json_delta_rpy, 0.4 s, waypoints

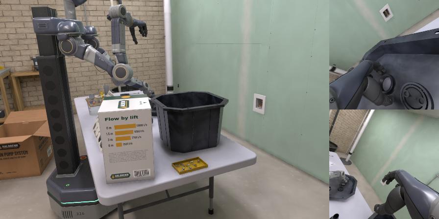R 430 -52 1117, 22 42 -88, 55 70 46, 69, tips 15 5 125, 24 89 126, 6 89 125, -10 40 67, -22 39 60. L 513 515 528, 0 1 -100, -86 -52 -1, 70, tips 15 -4 124, 23 -89 126, 6 -89 126, -10 -40 66, -21 -39 60. Base. Camera 495 -1534 1107, 4 96 -28, 100 -5 -4

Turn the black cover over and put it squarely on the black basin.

{"right": {"position": {"x": 0.5, "y": 1.1, "z": 0.1}, "grip": 0.73, "thumb": {"thumb_x": 0.1, "thumb_y": -0.2, "thumb_z": 0.1}, "index": {"index_x": 0.1, "index_y": 0.2, "index_z": 0.0}, "middle": {"middle_x": 0.0, "middle_y": -1.0, "middle_z": 0.0}, "ring": {"ring_x": -0.1, "ring_y": 0.0, "ring_z": -0.5}, "little": {"little_x": 0.2, "little_y": 0.0, "little_z": -0.4}}, "left": {"position": {"x": -2.1, "y": -1.9, "z": -4.0}, "rotation": {"roll": -0.7, "pitch": 0.5, "yaw": -0.9}, "grip": 0.51, "thumb": {"thumb_x": 0.0, "thumb_y": -4.9, "thumb_z": 0.0}, "index": {"index_x": 0.0, "index_y": 6.0, "index_z": 0.0}, "middle": {"middle_x": 0.0, "middle_y": 7.7, "middle_z": -0.3}, "ring": {"ring_x": -0.1, "ring_y": -0.1, "ring_z": 0.2}, "little": {"little_x": 0.2, "little_y": 0.0, "little_z": -0.4}}, "base": {"forward": 0.1, "left": 0.0, "turn_left": 0.0}}
